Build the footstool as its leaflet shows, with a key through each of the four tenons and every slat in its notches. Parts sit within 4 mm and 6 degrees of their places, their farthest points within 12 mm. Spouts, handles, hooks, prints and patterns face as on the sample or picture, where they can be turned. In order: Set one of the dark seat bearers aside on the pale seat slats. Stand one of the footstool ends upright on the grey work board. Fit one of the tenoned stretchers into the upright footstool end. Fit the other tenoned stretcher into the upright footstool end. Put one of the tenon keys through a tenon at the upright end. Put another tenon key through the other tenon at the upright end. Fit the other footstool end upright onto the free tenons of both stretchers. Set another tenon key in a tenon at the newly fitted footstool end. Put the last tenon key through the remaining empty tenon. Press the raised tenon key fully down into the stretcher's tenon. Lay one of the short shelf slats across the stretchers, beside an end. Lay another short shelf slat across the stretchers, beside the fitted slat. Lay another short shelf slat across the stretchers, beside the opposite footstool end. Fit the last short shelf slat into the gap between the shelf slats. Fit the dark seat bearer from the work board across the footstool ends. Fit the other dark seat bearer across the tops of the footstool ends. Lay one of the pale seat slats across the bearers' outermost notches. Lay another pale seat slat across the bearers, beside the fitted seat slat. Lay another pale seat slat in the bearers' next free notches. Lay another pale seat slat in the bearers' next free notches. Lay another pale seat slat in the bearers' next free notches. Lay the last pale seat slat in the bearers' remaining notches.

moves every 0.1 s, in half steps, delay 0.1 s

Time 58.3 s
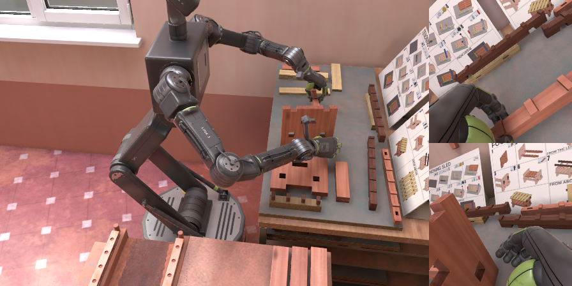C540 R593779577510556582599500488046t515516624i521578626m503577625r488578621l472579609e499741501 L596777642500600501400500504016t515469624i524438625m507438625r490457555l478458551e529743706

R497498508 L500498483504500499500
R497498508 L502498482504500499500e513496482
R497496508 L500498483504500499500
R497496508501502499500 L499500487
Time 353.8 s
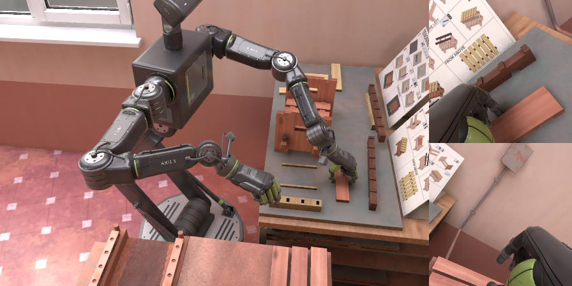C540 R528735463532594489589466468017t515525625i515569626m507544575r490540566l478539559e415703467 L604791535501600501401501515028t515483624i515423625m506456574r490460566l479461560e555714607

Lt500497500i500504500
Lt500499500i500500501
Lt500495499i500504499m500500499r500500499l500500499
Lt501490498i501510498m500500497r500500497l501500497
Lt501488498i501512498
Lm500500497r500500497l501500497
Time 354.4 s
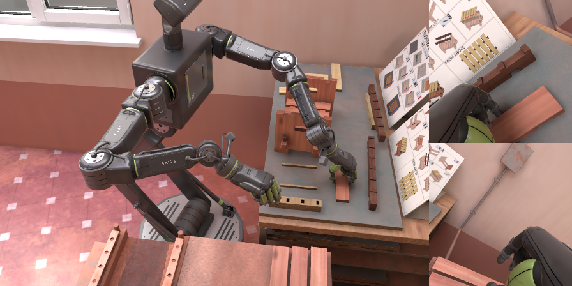C540 R528735463532594489589466468017t515525625i515569626m507544575r490540566l478539559e415703467 L604791535501600501401501515024t515481624i515426625m506456572r490460564l479461558e555714607

L498492504t500487498i501513498m500500497r500500497
L498484504m500500497r500500497l500500498
L500472503m500500497r500500497l500500498
L498458504499502501500
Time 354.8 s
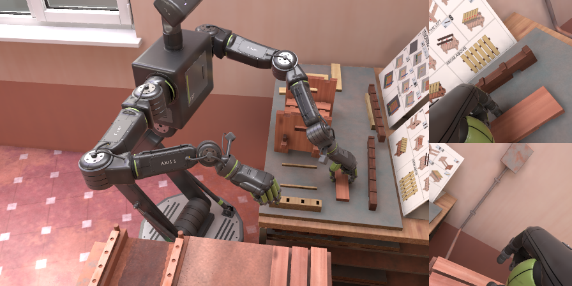C540 R528735463532594489589466468017t515525625i515569626m507544575r490540566l478539559e415703467 L604789536501600501401501515024t515480624i515426625m506456568r490460561l479461555e555713607

L496442510500506500500t501487498m500500497r500499497l500499498
L493428518500512500500
Re500500497 L490414527500518500500m500500497l500499498e520438550
L489406535500522500500e519430560
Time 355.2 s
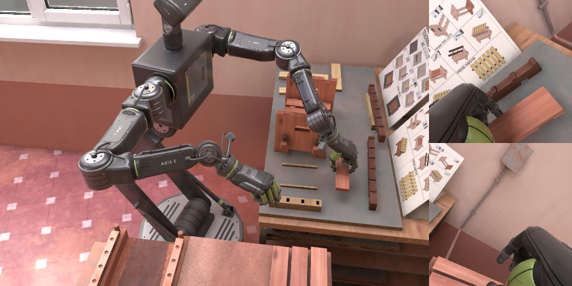C540 R528735463532594489589466468017t515525625i515569626m507544575r490540566l478539559e415703467 L603776538501600500402501522024t515480624i515426625m506456565r490459558l479460553e558706613

L485402539500524500500m500499498r500499499l500499499
L484400541500526503500
L485398542501528501500
L485400542500530500500r499499499l500499499e500448566
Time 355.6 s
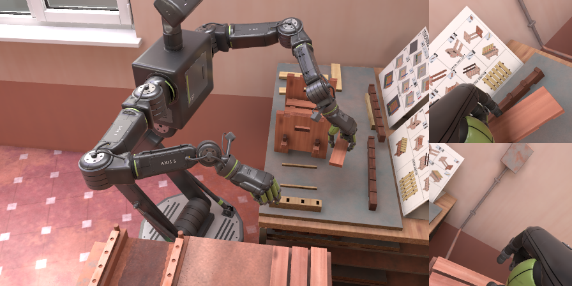C540 R528735463532594489589466468017t515525625i515569626m507544575r490540566l478539559e415703467 L600755546501600500408500540024t515480624i515426625m506455563r490458557l478459551e562692628

L485406542500530500500e496454565
L483420546500530500500e494466564
L482438548500534503500
L481456549500536503500
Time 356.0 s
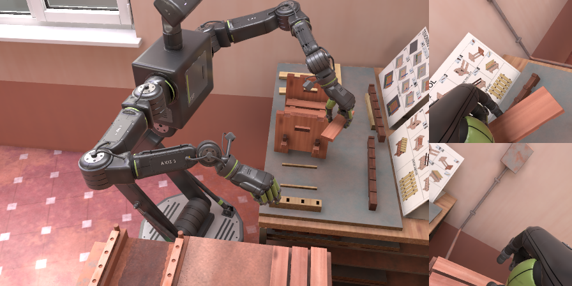C540 R528735463532594489589466468017t515525625i515569626m507544575r490540566l478539559e415703467 L597737555501600500420501560024t515480624i515426625m506455563r490458556l478458551e561682643

L480476552500536500500
L482488553500536500500
L480492552500536500500
L479496553500536500500
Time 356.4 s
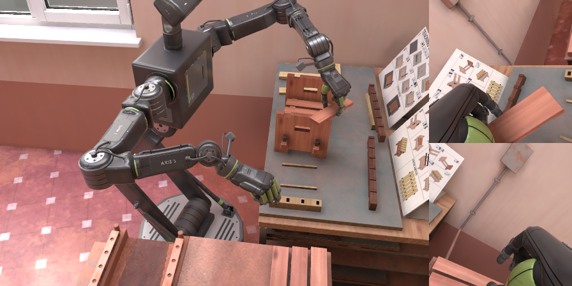C540 R528735463532594489589466468017t515525625i515569626m507544575r490540566l478539559e415703467 L593732566501600500439500579024t515480624i515426625m506455563r490458556l478458551e560683658

L479498553500536500500
L480498552501536501500
L480496552501536501500e486514544
L479500553499538501500e486516541
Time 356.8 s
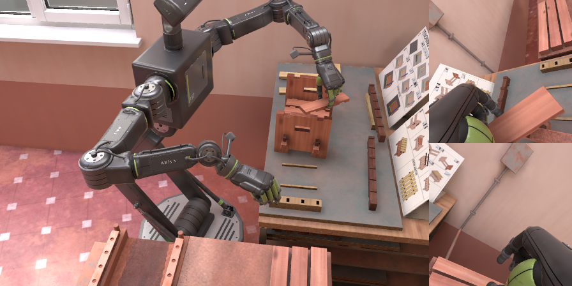C540 R528735463532594489589466468017t515525625i515569626m507544575r490540566l478539559e415703467 L588732577501600501462500593024t515480624i515426625m506455563r490458556l478458551e557687670

L479506553499538501500e485522542
L482516553501536501500e488526534
L480528552501536501500e488528531
L481544549500536500500e488528528
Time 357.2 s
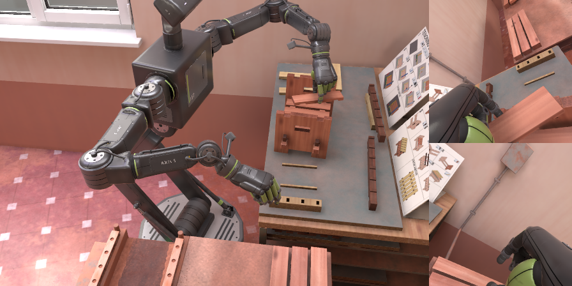C540 R528735463532594489589467468017t515525625i515569626m507544575r490540566l478539559e415703467 L584735588500600500489500599024t515480624i515426625m506455563r490458556l478458551e554691679

L483560546500532500500
L485574542500528500500
L485586536500526500500
L487590529500522500500
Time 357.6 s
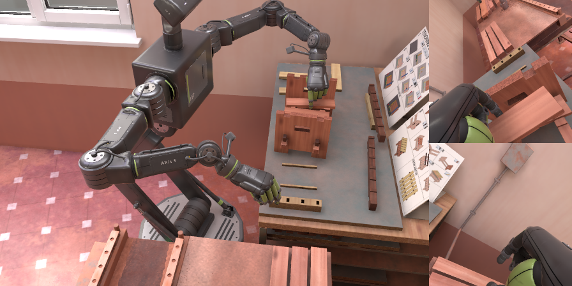C540 R528735463532594489589466468017t515525625i515569626m507544575r490540566l478539559e416703467 L581749597500600500513500599024t515480624i515426625m506455563r490458556l478458551e551699685

L490586524500516500500e497526506
L493568518500512500500
L495544513500508500500
L496522507500504500500
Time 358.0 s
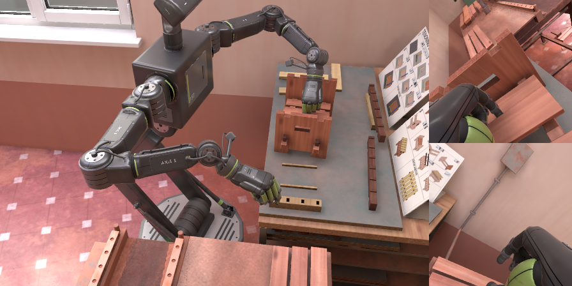C540 R529735463532594489589467468017t515525625i515569626m507544575r490540566l478539559e416703467 L579767602500600500524500597024t515480624i515426625m506455563r490458556l478458551e550705687

L497506503
hold
hold
L499500501
L500504500
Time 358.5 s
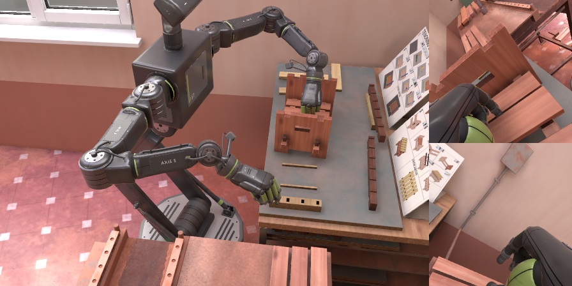C540 R529735463532594489589466468017t515525625i515569626m507544575r490540566l478539559e416703467 L579769602500600500525500597024t515480624i515426625m506455563r490458556l478458551e550706687

L500508500
L500512500499500499500
L499512501
L499510501
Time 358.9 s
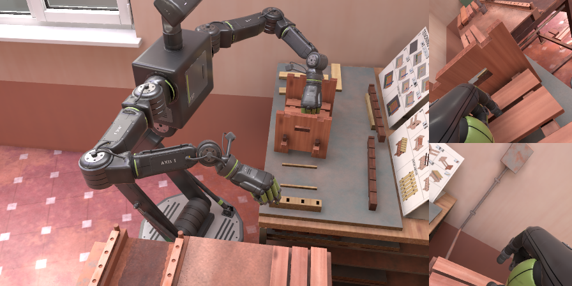C540 R529735463532594489589467468017t515525625i515569626m507544575r490540566l478539559e416703467 L579771602501600500526500597024t515480624i515426625m506455563r490458556l478458551e550707687

L499510501
L499510501
R499498501 L499506501
L499504501
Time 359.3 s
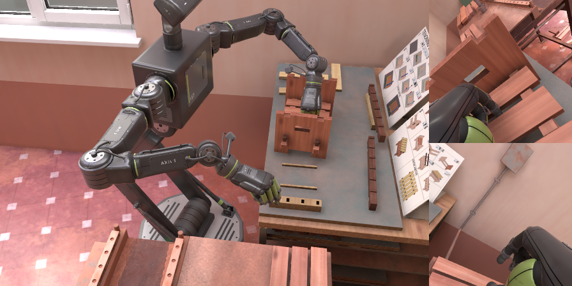C540 R528735463532594489589466468017t515525625i515569626m507544575r490540566l478539559e416703467 L579774602501600500525500597024t515480624i515426625m506455563r490458556l478458551e550708686

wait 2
Lt498507500i499496500r500499500
Lt498510500
Lt498511500
Lt498511499i499495500
Li500494500
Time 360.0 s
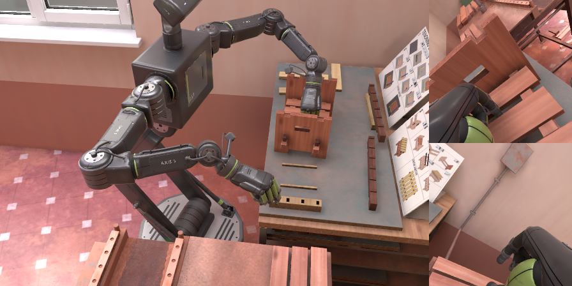C540 R528735463532594489589466468017t515525625i515569626m507544575r490540566l478539559e416703466 L579774602501600500525500597025t514481624i514427625m506455563r490457556l478458551e550709686

Lt498512500
Lt499507501i501494501
hold
Lt499507500
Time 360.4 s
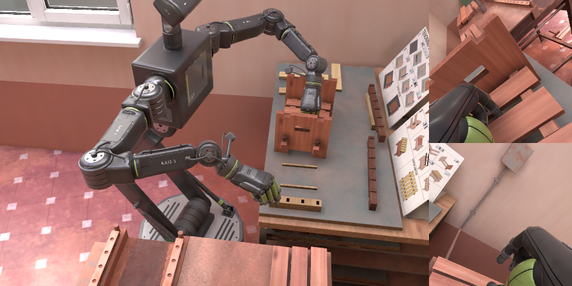C540 R528735463532594489589466468017t515525625i515569626m507544575r490540566l478539559e416703466 L579774601501600500525500597025t515482624i515428625m506455563r490457556l478458551e550709686

hold
hold
Rt500499499i500502500 Lt499504500i499494500
Rt500491501i501511502m499501511
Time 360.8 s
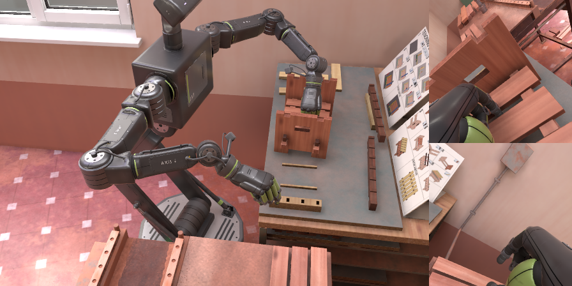C540 R529735463532594489589466468017t515525625i515570626m507544575r490540566l478539559e416703466 L579774601501600500525500597025t515481623i515427625m506455563r490457556l478458551e550709686

Rt499478501i503523501m498511532 Li498495500
Rt500470500i506528499m498538546 Li498494500
Rt500473497i506522497m500557536
Ri505513497m502544515 Lt500503500
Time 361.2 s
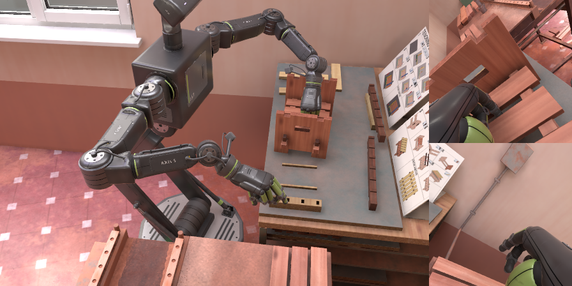C540 R528735463532594489589466468070t515498626i520597626m504568619r490540566l478539559e416703466 L579774602501600500526500597025t514480623i514426625m506455563r490457556l478458551e550709686

Rm502527501 Li499494500
Li500494500
Ri501501500m500505500
Rt500506501i501496501m500496500 Li501494501
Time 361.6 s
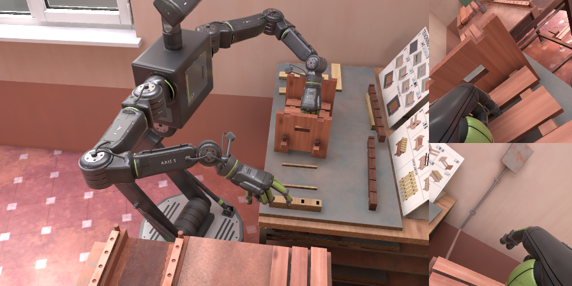C540 R528735463532594489589466468096t515488623i523606624m506606625r490540566l478539559e416703466 L579774602501600500526500597024t515480623i514426625m506455563r490457556l478458551e550709686

R508500506t500517501i500484501m500487500
R520504512500502503500i500485501m500488500 L496500501t500502500
R539514523503502506500t500512500i500488500m500488500 L491498503
R559520532503504509500t500514500i500488500m500488500 L486496503i500496500
